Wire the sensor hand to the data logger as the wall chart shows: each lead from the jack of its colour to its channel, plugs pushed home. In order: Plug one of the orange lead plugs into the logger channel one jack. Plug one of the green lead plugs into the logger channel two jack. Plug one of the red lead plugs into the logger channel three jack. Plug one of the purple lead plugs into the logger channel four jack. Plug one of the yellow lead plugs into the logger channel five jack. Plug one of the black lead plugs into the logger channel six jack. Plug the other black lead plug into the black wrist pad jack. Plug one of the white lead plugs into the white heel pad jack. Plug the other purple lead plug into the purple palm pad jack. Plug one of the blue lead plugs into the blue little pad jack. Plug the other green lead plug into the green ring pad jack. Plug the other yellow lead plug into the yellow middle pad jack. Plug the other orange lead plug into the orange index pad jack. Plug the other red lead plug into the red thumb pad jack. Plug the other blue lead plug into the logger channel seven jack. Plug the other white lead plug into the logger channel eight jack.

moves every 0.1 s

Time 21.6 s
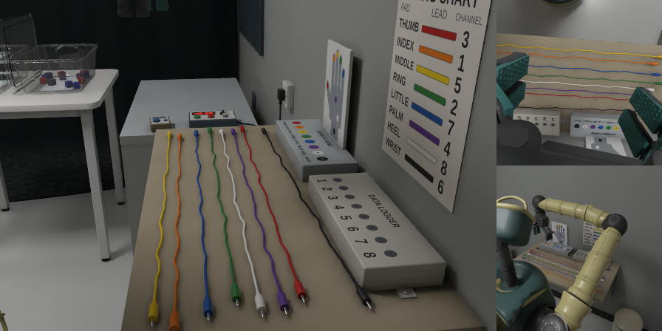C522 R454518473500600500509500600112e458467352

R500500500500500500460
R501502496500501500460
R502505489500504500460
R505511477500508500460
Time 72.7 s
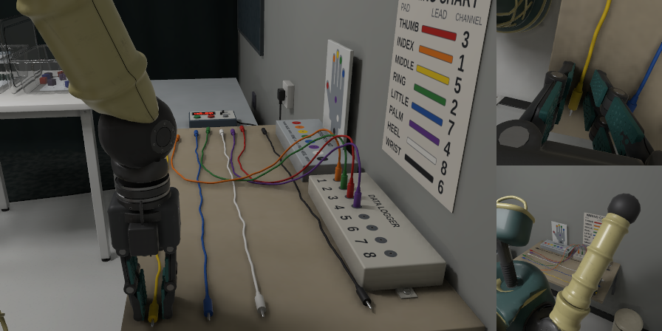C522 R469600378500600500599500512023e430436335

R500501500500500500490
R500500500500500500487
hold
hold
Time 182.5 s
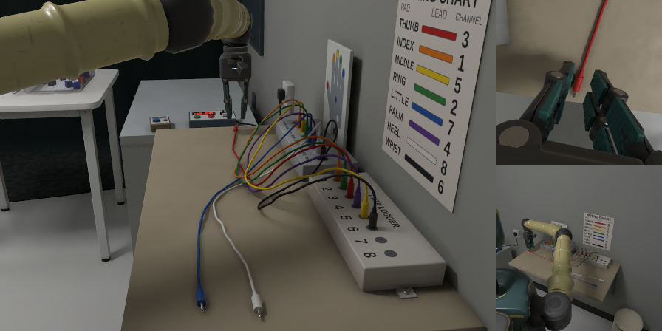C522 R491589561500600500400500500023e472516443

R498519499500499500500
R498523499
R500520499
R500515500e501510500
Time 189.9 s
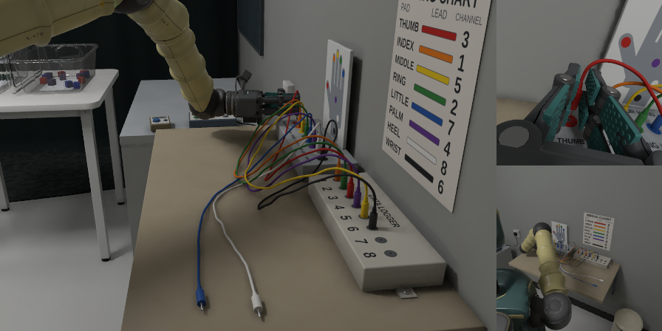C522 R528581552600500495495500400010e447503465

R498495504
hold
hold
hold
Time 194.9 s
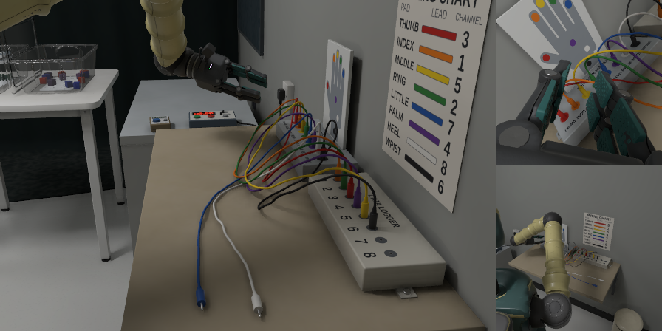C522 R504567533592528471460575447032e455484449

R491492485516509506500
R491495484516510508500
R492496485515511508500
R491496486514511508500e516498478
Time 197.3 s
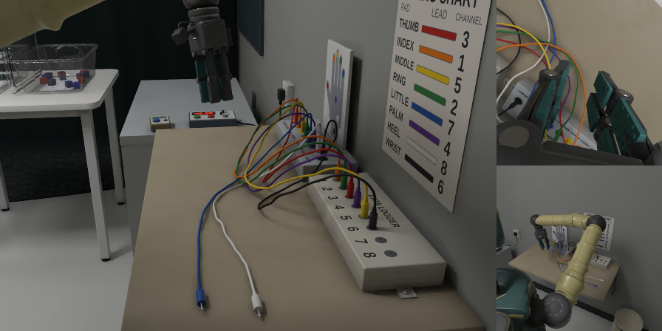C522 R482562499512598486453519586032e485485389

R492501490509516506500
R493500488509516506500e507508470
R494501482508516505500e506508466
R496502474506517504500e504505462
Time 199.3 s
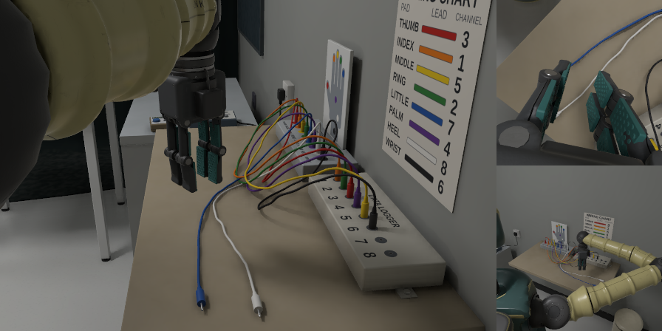C522 R482569408500600501578499563032e466511287

R502505450499519500500
R502507452498518500500
R502514462498517500500
R501524475499516500500
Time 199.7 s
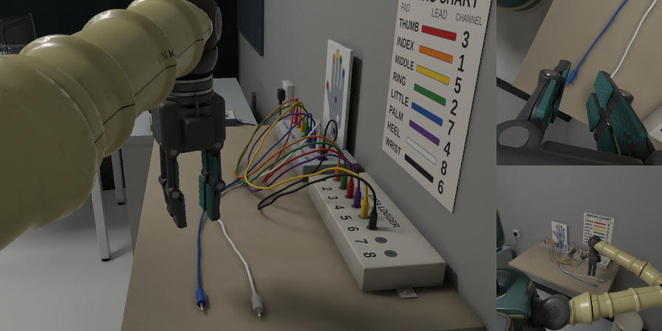C522 R482573388500600501592500539032e454527271

R501533488499515500500
R500536496499513500500
R500530500499509500500
R500519500500505500500
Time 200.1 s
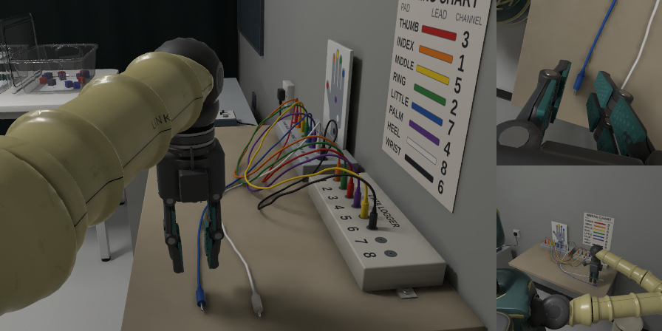C522 R483587385500600500598500521032e451532268

R499509500500503500500
hold
R500499501
hold
hold
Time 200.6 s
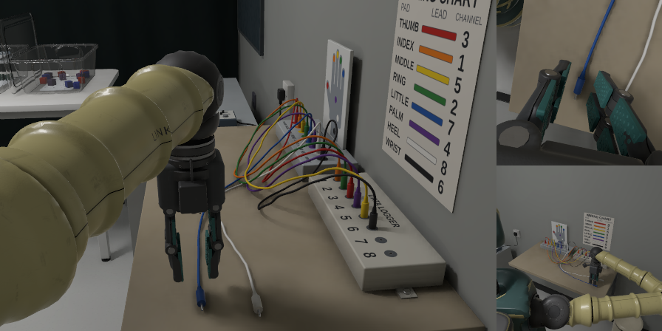C522 R483590385500600500598500518032e451533268

hold
R500499501
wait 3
R500504501500500500490
R501509501
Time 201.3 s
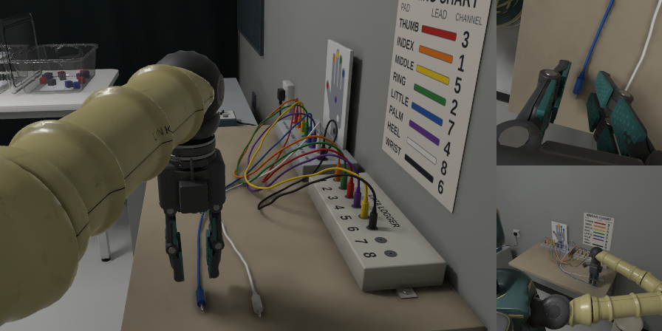C522 R483590385500600500598500518032e451533268

R502512501
R502513501
R501514500
R501514500
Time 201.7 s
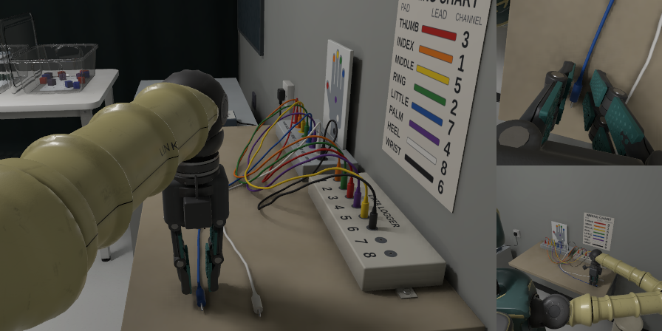C522 R484596385500600500598500519022e452533269

R500511500500499499500
R500508501
R499505501500500500500
hold
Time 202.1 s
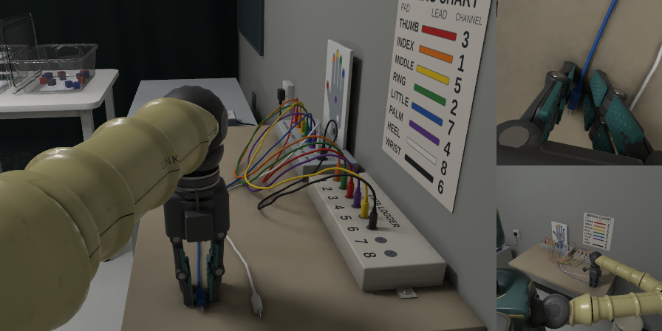C522 R484600385500600500598500519022e452533269

hold
R500500500500500500478
hold
hold
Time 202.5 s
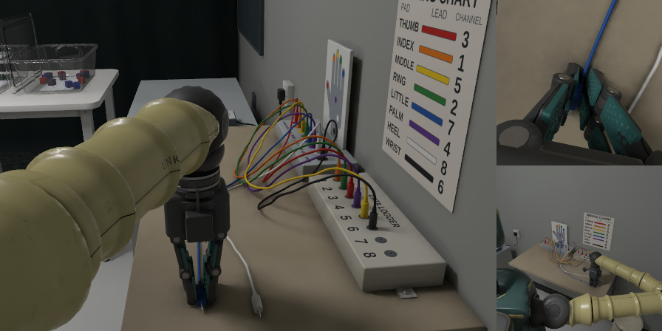C522 R484600385500600500598500519011e452533269

hold
hold
hold
R499496500
R501491501
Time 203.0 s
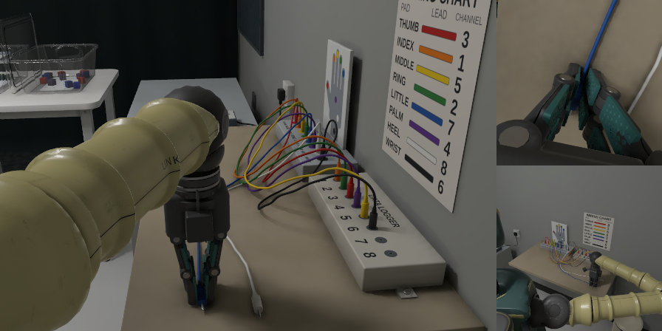C522 R484599385500600500598500519010e452533269

R507485504
R516482507
R527481511
R536482514
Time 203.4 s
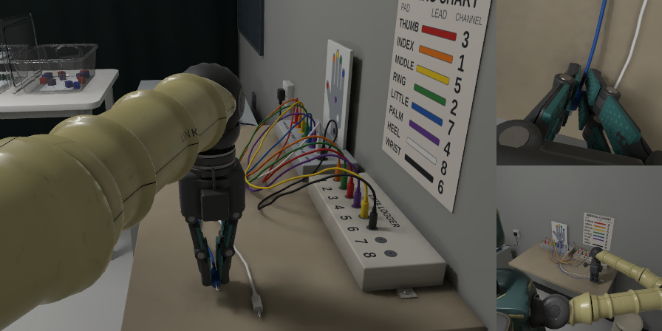C522 R491592388500600500598500519010e455528273

R539485516
R536487515e518483521
R527490511
R517494507
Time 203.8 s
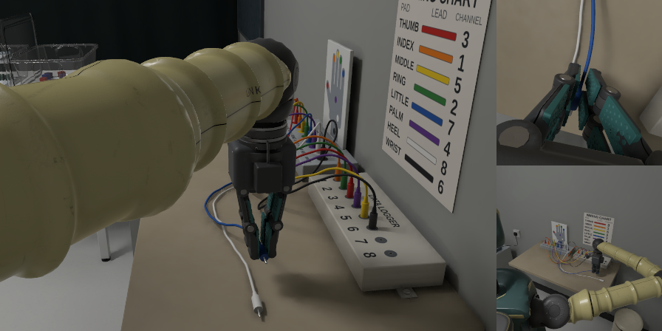C522 R506587394499600500598501519010e463520281

R508496503
hold
hold
R499500501
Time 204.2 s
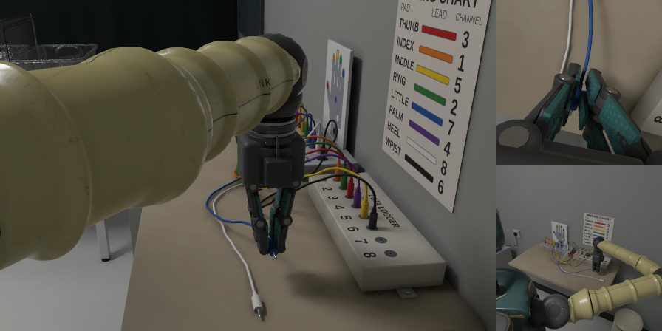C522 R508586394500600500598500519010e464519282

hold
hold
hold
hold
Re499492500
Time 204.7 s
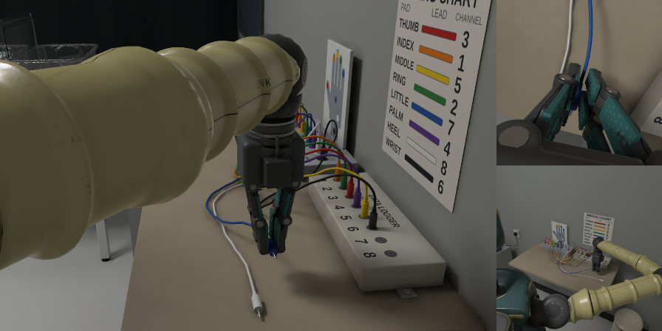C522 R508586395500600500598500519010e464519283

Re499485502
Re499481504
Re498481503
Re498481503
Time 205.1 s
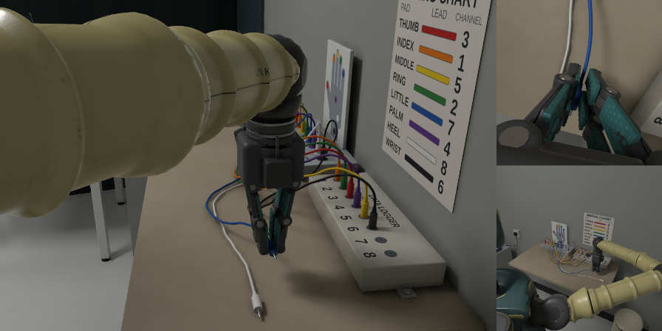C522 R508586395500600500598500519010e463512284

Re498479504
Re498476506
Re498475508
Re497473508
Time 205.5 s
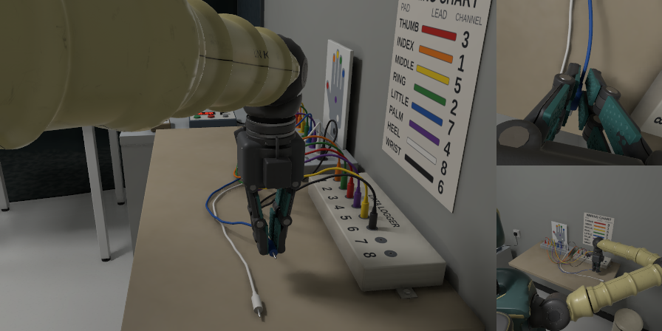C522 R508586395500600500598500519010e462502286

Re497471510
Re496468512
Re496467514
Re495466516
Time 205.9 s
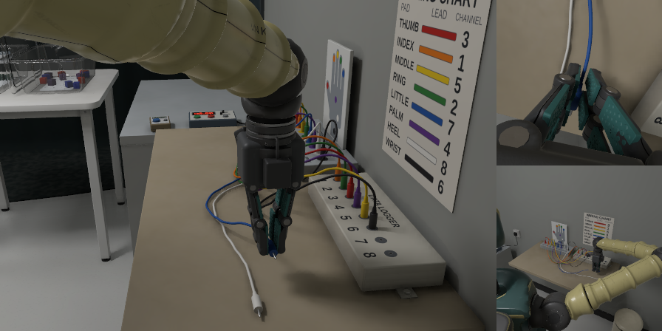C522 R508586395500600500598500519010e461489291

Re495465518
Re495465520
Re494465522
Re493465524
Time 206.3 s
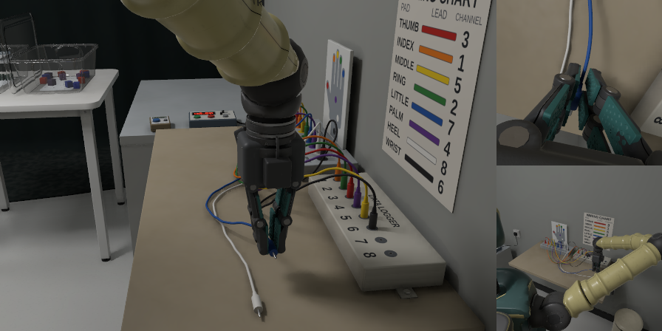C522 R508586395500600500598500519010e458473299

R499500500e493466526
Re493467527
Re493469528
Re493470529
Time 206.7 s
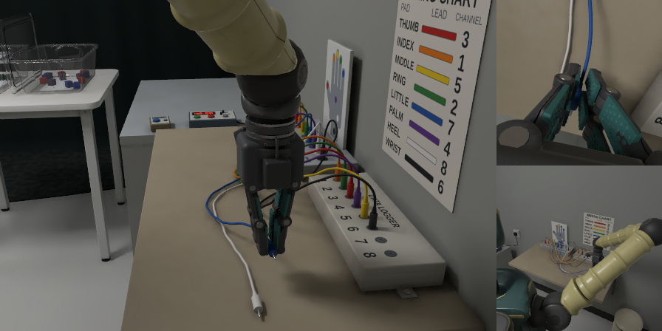C522 R508586395500600500598500519010e455459311

Re493472530
Re493474530
Re493476531
Re493478531
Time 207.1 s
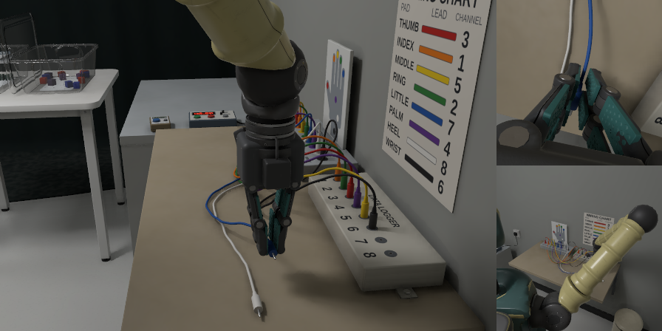C522 R508586395500600500598500520010e452448324

R500499500500501500500e493480531
Re493481531
Re493483531
Re494485530
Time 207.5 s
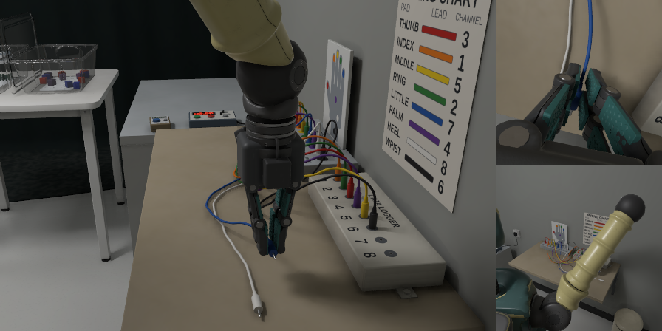C522 R508586395500600500598500519010e449440338

Re494487529
Re494489528
Re494490528
Re494490528
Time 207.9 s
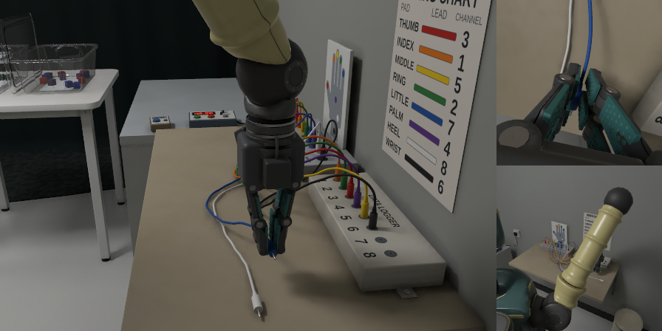C522 R508586395500600500598500519010e446435350

Re496493521
hold
hold
R501499500501502499500
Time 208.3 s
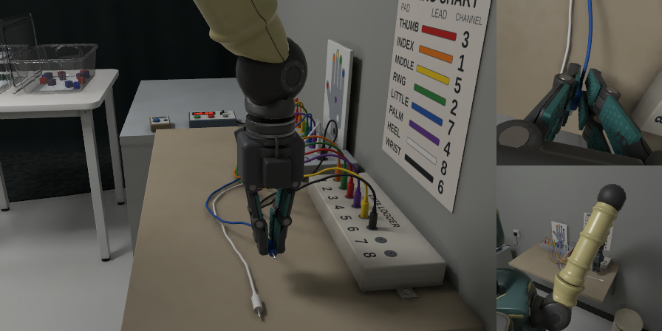C522 R508586395500600500598500519010e445433355

R504497501503504497500
R507495502505507493500
R509493503507510491500
R511492503508512490500
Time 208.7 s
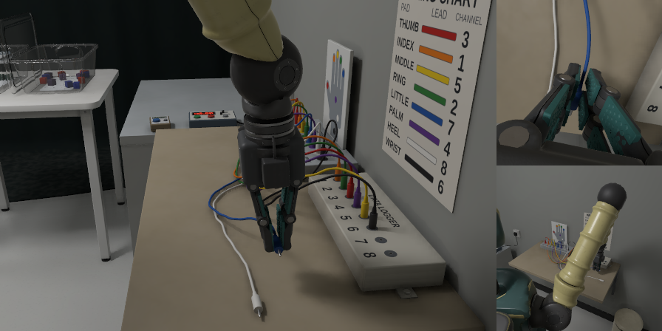C522 R511584395509599507599490508010e443431354

R512492503508513489500
R512492504509512489500
R512492504509512488500
R512492503509511488500
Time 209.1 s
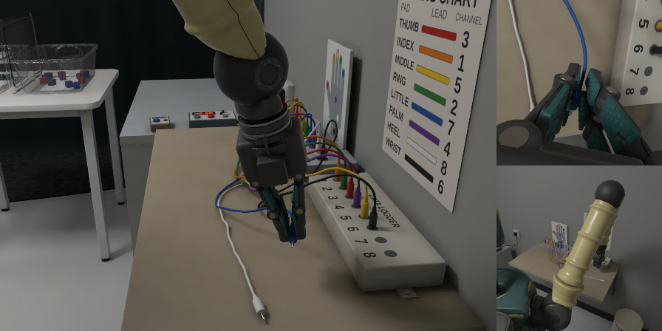C522 R516581397527595516596475488010e439428356

R512492503509511488500
R512493503510511488500
R513493503511510488500
R514493503511509488500
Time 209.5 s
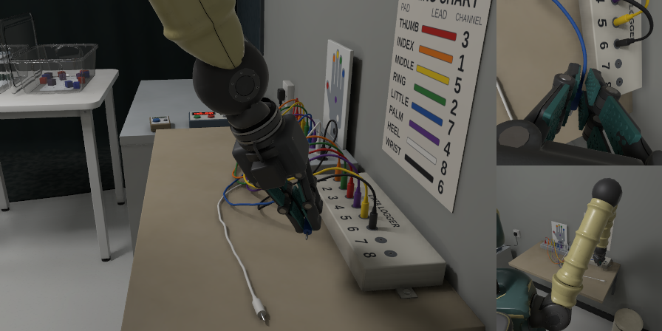C522 R521578398544587523588463471010e437427357

R513494503511509488500e504503499
R513494503511508487500e507505497
R513494504512508488500e510508491
R514494503513507488500e513511483
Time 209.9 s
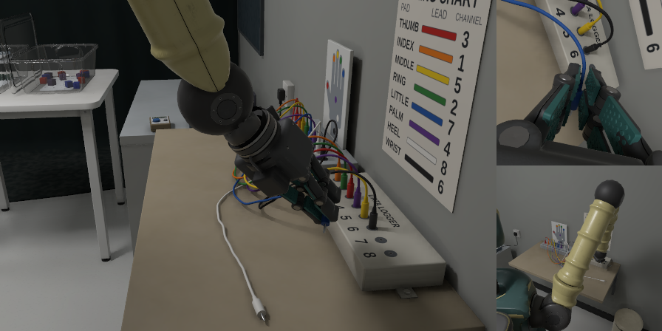C522 R528575400564571531574455451010e440429355

R514495504514506488500e516515476
R514495504515505489500e518519470
R514496504515505489500e520523466
R514497503515504490500e521527462
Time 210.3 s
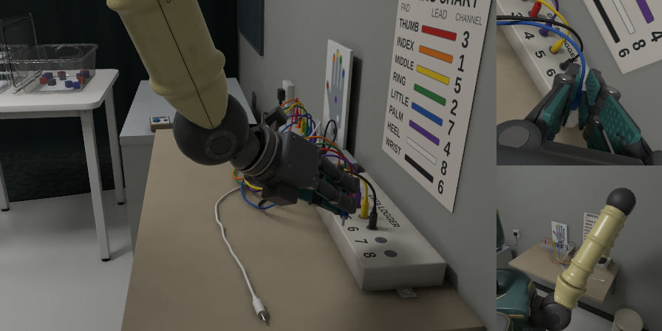C522 R534573401577552538562456435010e447436343

R514497504516504491500
R514497504517503491500
R514497504517503492500
R514498503517502493500
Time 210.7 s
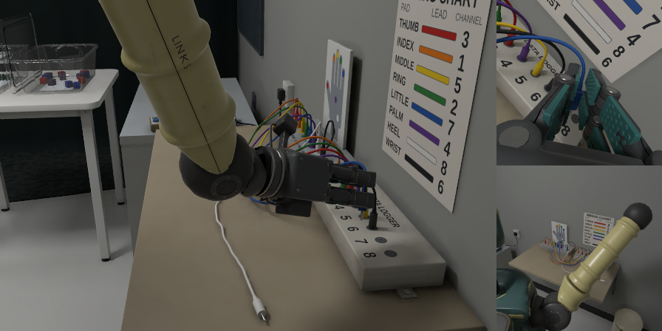C522 R541572403584532544553466422010e456450326

R513499504518502493500e518543461
R512500504518502494500
R511502504518501495500
R508507503517501495500
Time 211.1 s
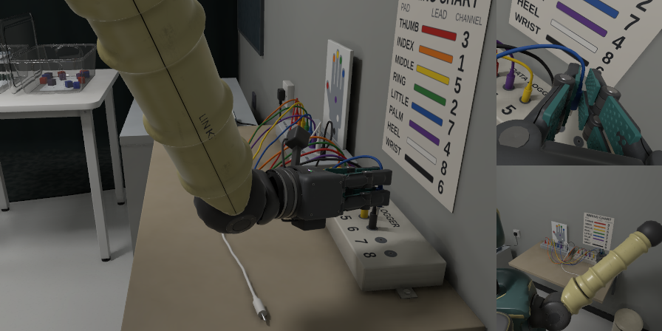C522 R546572404587513547548484414010e463469311

R505513501516501496500
R502513501513501497500
R500510500509501498500e509526492
Re504510498
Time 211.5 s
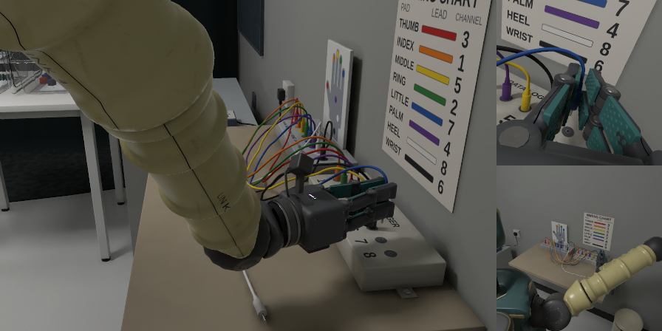C522 R548577404589500546546499411010e469486304

hold
R499500501
hold
R500501500
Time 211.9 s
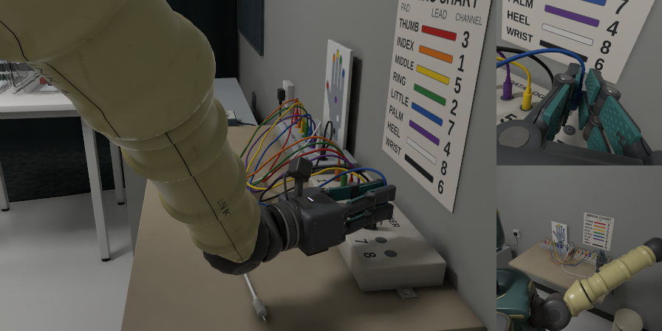C522 R548578404589500546546500411010e469487303

R500506498
R500512495
R501511496
R500507499
